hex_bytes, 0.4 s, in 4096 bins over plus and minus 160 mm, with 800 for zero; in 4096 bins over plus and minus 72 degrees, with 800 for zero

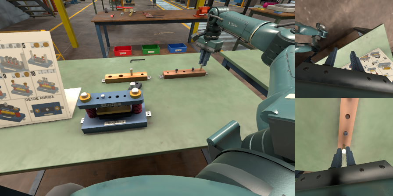R 289 310 602, 0 100 -1, -46 1 89, 14. L -496 142 31, 0 100 -1, -79 0 61, 40. Base. Head -32 43. Camera 381, 0 68 73, 100 0 0

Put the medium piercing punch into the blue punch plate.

8F47D15AB80380080FF13800800800800800800A32800800800800800
